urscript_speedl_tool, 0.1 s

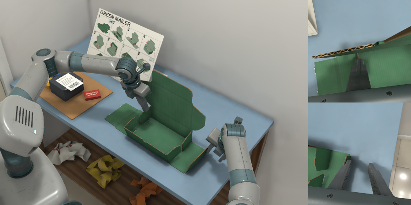R 247 1185 992, -8 90 42, 78 32 -54, 48. L -36 1154 1226, 28 95 13, 72 -12 -68, 0. Base. Camera 1237, 0 67 74, 100 0 0

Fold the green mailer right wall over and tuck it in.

speedl(in_tool([0.027, -0.069, -0.050, -0.02, 0.10, -0.03]), a=5) # right
rq_move(150) # right
speedl(in_tool([0.001, 0.002, -0.004, 0.00, 0.00, 0.00]), a=5) # left
rq_move(255) # left
set_base([0.000, 0.000, 0.00])
